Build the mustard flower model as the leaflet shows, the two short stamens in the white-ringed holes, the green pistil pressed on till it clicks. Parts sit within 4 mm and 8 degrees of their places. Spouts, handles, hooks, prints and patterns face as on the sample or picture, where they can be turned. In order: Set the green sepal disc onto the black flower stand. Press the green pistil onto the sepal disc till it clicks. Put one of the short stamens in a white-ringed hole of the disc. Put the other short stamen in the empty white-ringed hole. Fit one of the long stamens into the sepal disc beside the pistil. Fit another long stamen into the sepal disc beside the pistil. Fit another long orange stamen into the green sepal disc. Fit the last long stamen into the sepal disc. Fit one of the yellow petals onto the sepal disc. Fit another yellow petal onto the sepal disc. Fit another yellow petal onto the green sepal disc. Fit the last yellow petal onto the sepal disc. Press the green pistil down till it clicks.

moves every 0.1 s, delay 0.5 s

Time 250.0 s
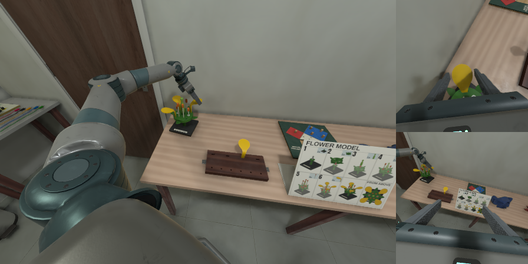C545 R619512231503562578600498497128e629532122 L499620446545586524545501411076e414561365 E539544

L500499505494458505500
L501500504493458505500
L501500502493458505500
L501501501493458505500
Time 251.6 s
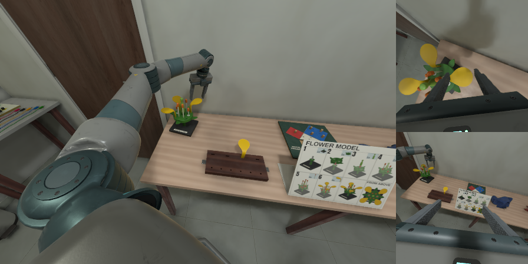C545 R619512231503562578600498497128e629533122 L498619449482596520590508542076e450555374 E539544

hold
L500500500500500500492
L500501500
L500503499
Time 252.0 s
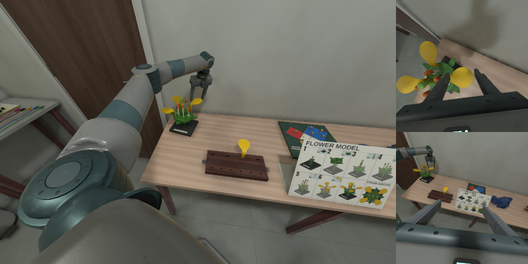C545 R619512231503562578600498497128e629533122 L498620449481596520590509544076e451555374 E539544

L499503499500499500494
L498504499
L496505500500498499500
L496508500
L496511500
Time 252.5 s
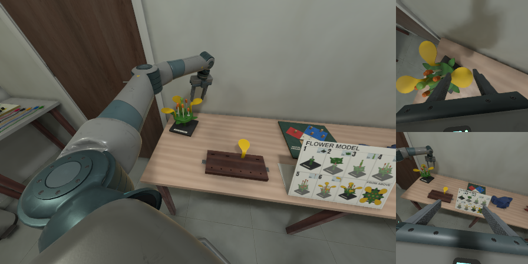C545 R619512231503562578600498497128e629533122 L498621449481596520590509544068e451555375 E539544

L497512499
L497514499
L498514499
L498514500
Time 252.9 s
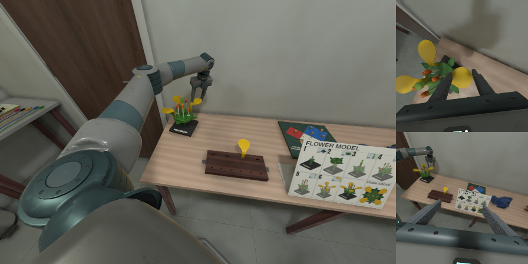C545 R619512231503562578600498497128e629533122 L498622449481596519589508545062e451556375 E539544

L498511499
hold
L497507500500500500500
L496505500
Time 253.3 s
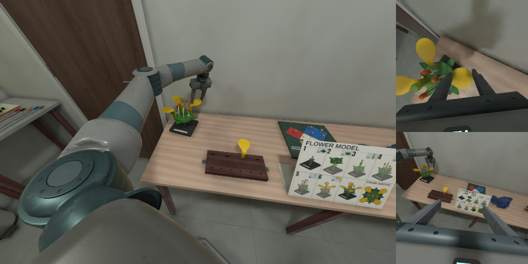C545 R619512231503562578600498497128e629533122 L497626449481596519589508545062e451558375 E539544

L496501500
L497496499
L498492499
L499488499
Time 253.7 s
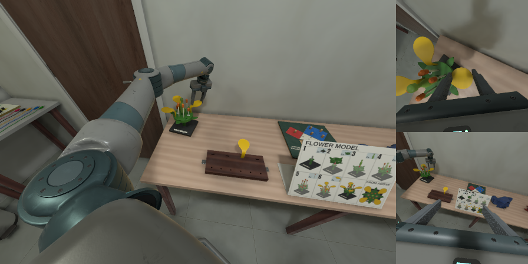C545 R619512231503562578600498497128e629533123 L498627449481596519589509545062e451559375 E539544

L501485498
L502485498
L502488497
hold
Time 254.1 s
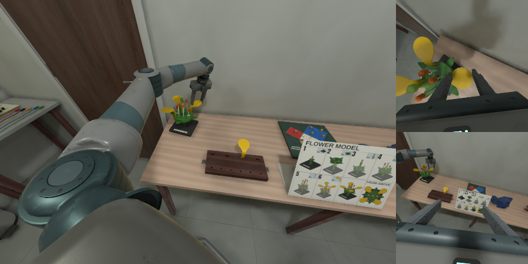C545 R619512231503562578600498497128e629533122 L497627449481596519589509545062e451559375 E539544

hold
hold
hold
hold
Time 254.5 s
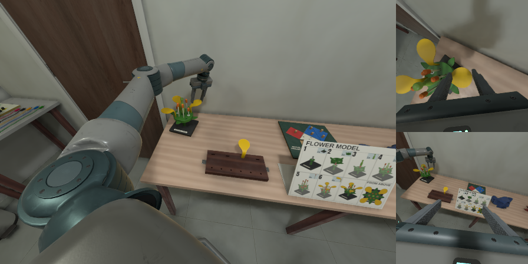C545 R619512231503562578600498497128e629533122 L498623449481596519589509545062e451557375 E539544

hold
L499499499500500500514
L499498499
hold
L499496499
L502491497
L506485492500501500500
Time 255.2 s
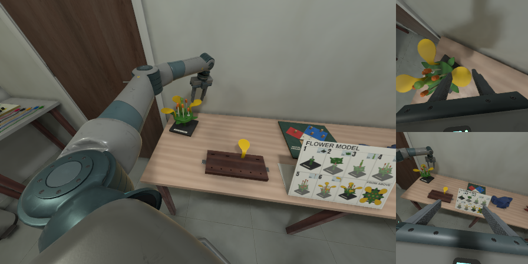C545 R619512231503562578600498497128e629533122 L498622448481596519589509545062e451556374 E539544

L517484480498503499500
L529488467497506498500
L540498456495509498500
L546506449494512498500e508503501
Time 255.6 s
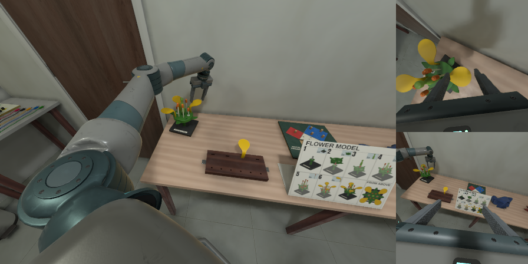C545 R619512231503562578600498497128e629533122 L498622448481596519589509545076e451556374 E539544

L549512446493513497500e512504501
L550515444493513497500
L550515444493512497500
L550515444493513497500
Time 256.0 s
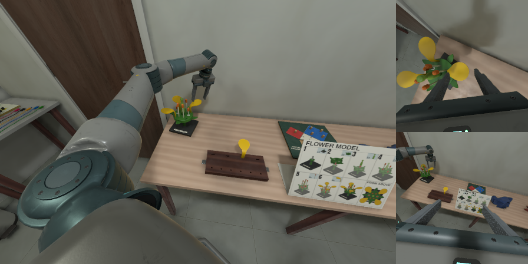C545 R619512231503562578600498497128e629533122 L503618444482597518590508543076e451554374 E539544

L551515444493513496500
L550515444493513496500
L551515443492513497500
L550514444492512497500
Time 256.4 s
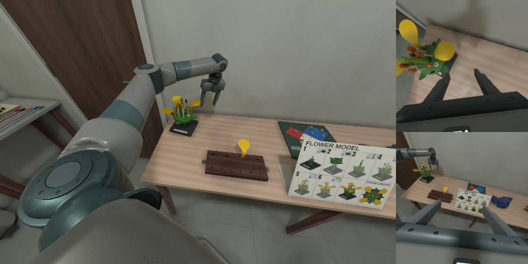C545 R619512231503562578600498497128e629533122 L520621426487598514596508528076e455556375 E539544

L550515444493512497500
L550515444493512497500
L549515444493513496500
L548517445493513497500
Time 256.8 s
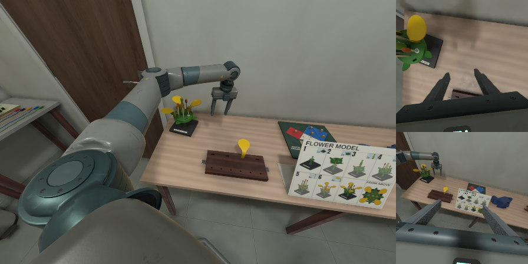C545 R619512231503562578600498497128e629533122 L534626411492599509598507516076e460559375 E539544

L541523452494511497500
L533531461495509497500
L520538474
L510540485e511521494
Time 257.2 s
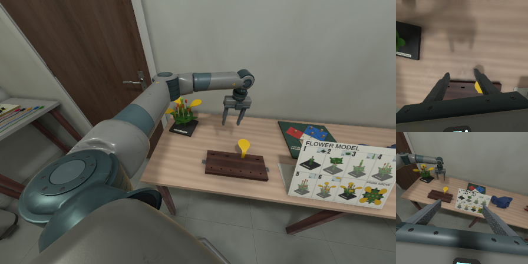C545 R619512231503562578600498497128e629533122 L550630394495600502600505502076e470563374 E539544

L502536493e506517496
L499529497
L498519499
hold
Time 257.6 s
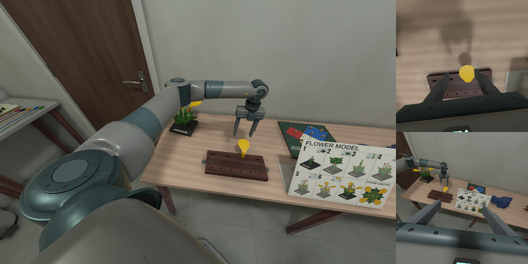C545 R619513231503562578600498497128e629533122 L565637378498600496599502489076e481568372 E539544

L499503500
hold
hold
hold
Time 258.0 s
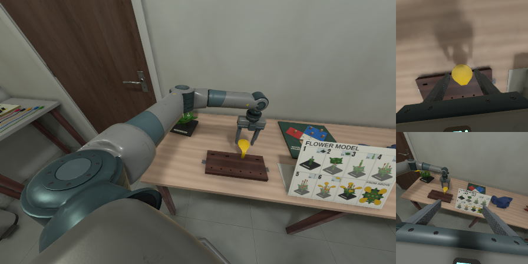C545 R619513231503562578600498497128e629533122 L567649374499600494599500487076e483574370 E539544

hold
hold
hold
L498499500
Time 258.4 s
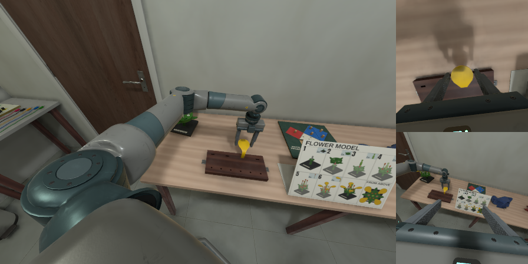C545 R619512231503562578600498497128e629533122 L567652374499600495599500487076e483575370 E539544

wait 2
L498499500500500500497
L498498500
L499497500500500500497
L499497500
L499497500500500500497
L499496500
L499492500500500500497
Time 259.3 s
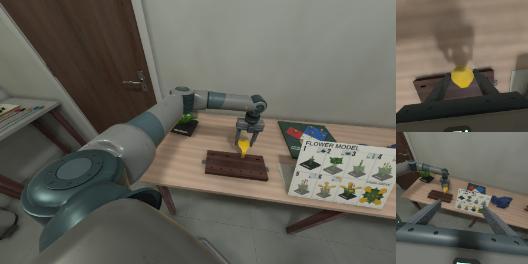C545 R619512231503562578600498497128e629533122 L567652374499600495599500487073e483575370 E539544

L499485500
L499477500500500500497
L497471500500501500500
L491467502500506500500
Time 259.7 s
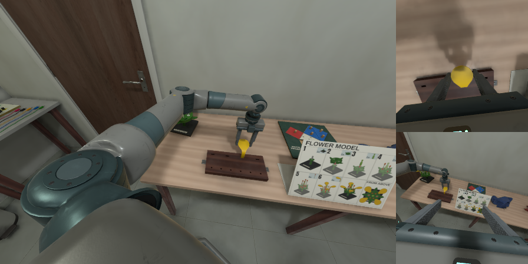C545 R619512231503562578600498497128e629533122 L567651374499600495599500487067e483575370 E539544

L483466506500514500497
L469470513500526499500
L457476519501536499500
L448481522501544499497
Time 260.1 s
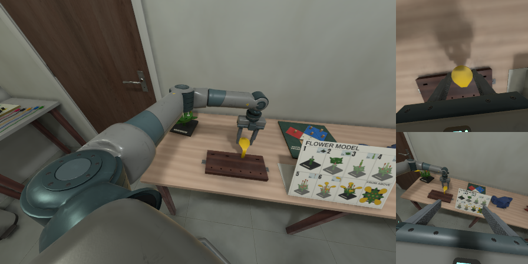C545 R619512231503562578600498497128e629533122 L567646375499600495599500487063e483572371 E539544

L445483524501548500500
L444484524500549500500
L445484524500549500500
L445484524500549499497
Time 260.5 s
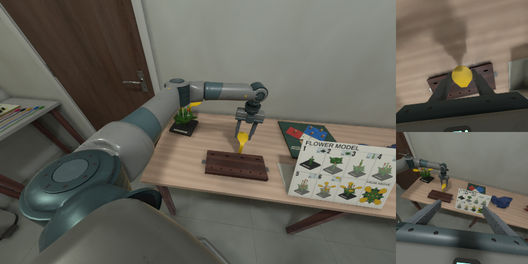C545 R619512231503562578600498497128e629533122 L562637377499600495595500470061e479568372 E539544

L444484524500549499500
L444485524500549499500
L444485524500549499500
L445485524500550499500e453490494
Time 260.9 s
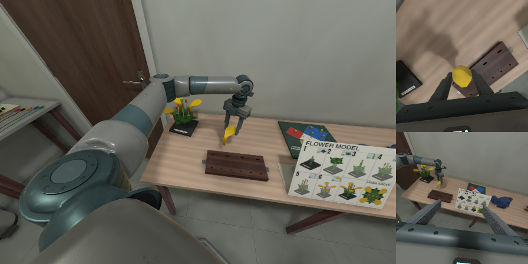C545 R619512231503562578600498497128e629533122 L545632384497600497569500427059e465564374 E539544

L445484524500550500500e456488493
L445484524500550500500
L445484524500549500500
L445485524499549499500
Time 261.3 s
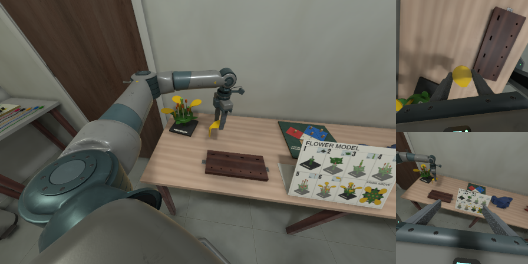C545 R619512231503562578600498497128e629533122 L528627392498600499522500403058e448561374 E539544

L445485524499549499500
L446487523499548499500
L450491521500545500500
L461501515500535500500
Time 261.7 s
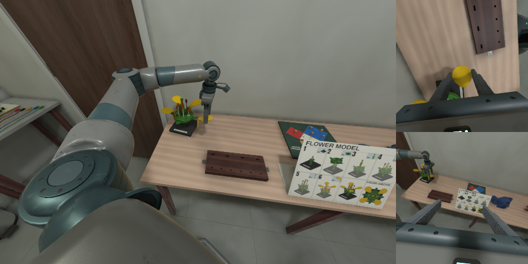C545 R619512231503562578600498497128e629533122 L511622399498600500469500405058e433558372 E539544

L474510510500524500500
L486512505
hold
hold
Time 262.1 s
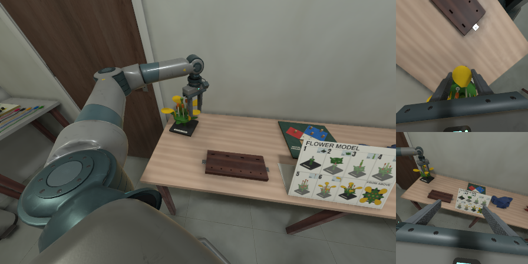C545 R619512231503562578600498497128e630532122 L493618408500600500421500438058e418556367 E539544

hold
hold
hold
hold
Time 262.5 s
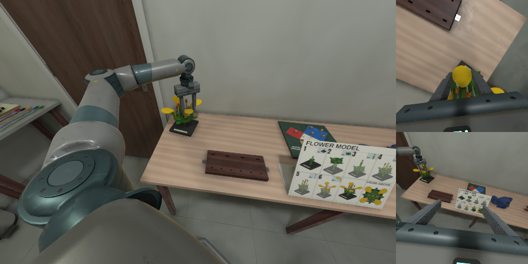C545 R619512231503562578600498497128e630532122 L486620410500600500411500455058e414557365 E539544

hold
hold
L500499499
L501499499
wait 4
L500500497501501500500
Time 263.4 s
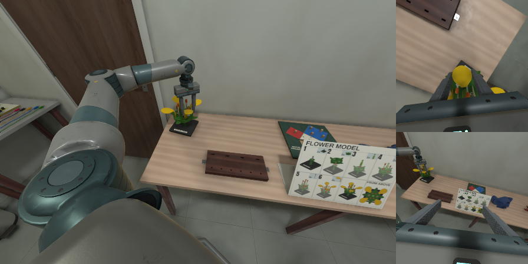C545 R619512231503562578600498497128e629532122 L486621410500600500410500456058e414557365 E539544

L500501497
L500503497
L500505498
L499507498
L499507498501501500500
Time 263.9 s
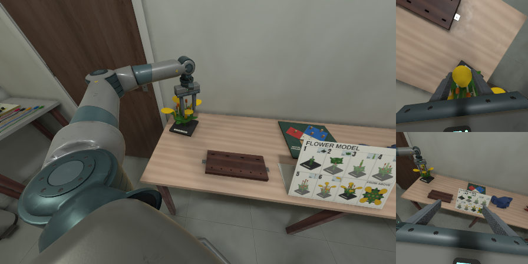C545 R619512231503562578600498497128e630532122 L486621410500600500410500456058e414557365 E539544

L497506498502501498500
L495504498503501495500
L495502498503500493500
L495501499
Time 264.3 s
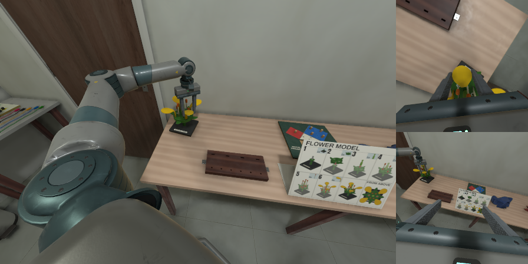C545 R619512231503562578600498497128e630532122 L487622410500600501410500457058e414557365 E539544

L499501500499500501500
L504501502496500508500
L507502503494500512500
L507501504495500512500e537496516
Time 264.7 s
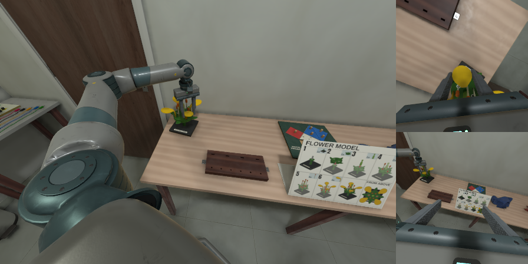C545 R619512231503562578600498497128e629532122 L486624409502600503410503457058e412558365 E539544

L503501502498500506500
L499499500501500500500
L496499497503500495500
L495499497503500494500
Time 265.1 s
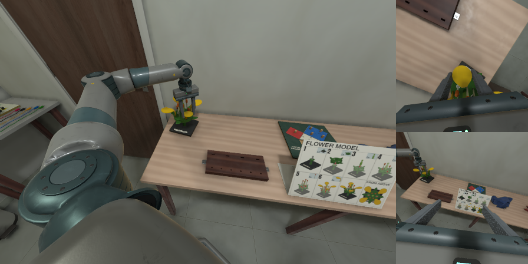C545 R619512231503562578600498497128e630532123 L487624410499600500410500457058e414558366 E539544

hold
L498500499
hold
hold
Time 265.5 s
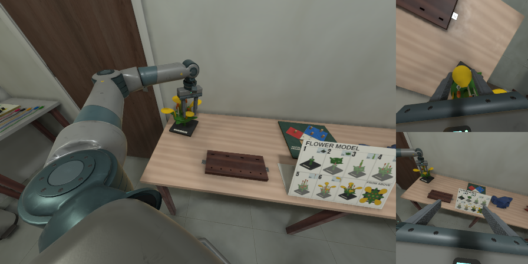C545 R619512231503562578600498497128e629533122 L487625410496600499410496457058e417558367 E539544

hold
hold
hold
L499499499500500499518
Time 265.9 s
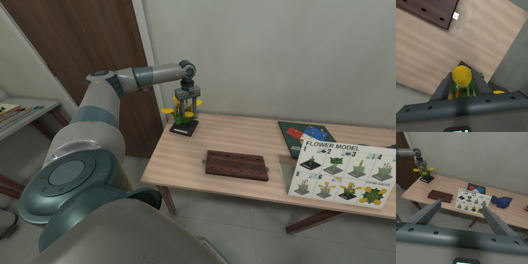C545 R619512231503562578600498497128e630533122 L487625410499600501410500457058e414558366 E539544

hold
hold
hold
hold
hold
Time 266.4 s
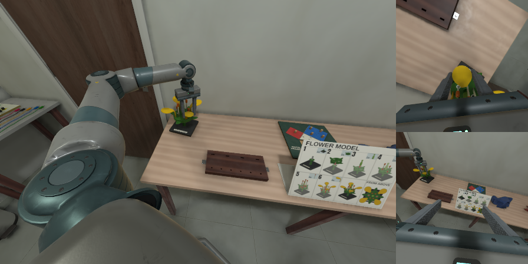C545 R619512231503562578600498497128e630533122 L487625410499600501410500457058e414558365 E539544

L499494499
L499485499
L500474499500493499500
L501466499500482497500
L501465499500469494500
L502470500500460492500
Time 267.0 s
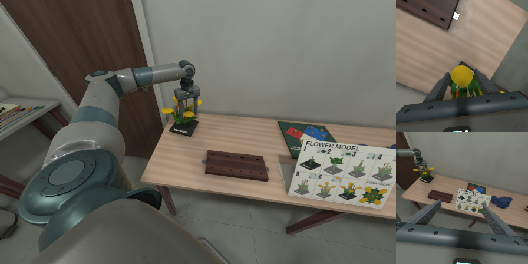C545 R619512231503562578600498497128e630533122 L487625410500600501410500457076e414558365 E539544

L502480499500455491500
L503489499499453490500
L503496500499452490500
L503500501499452489500e484501493
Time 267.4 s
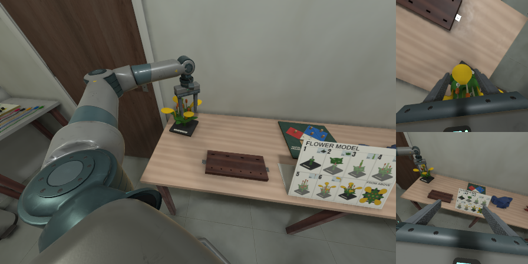C545 R619512231503562578600498497128e630533122 L487617410501600501414502448076e413555365 E539544

L503503500500452490500
L502505501500453490500
L502510500500454490500
L501515501499456490500
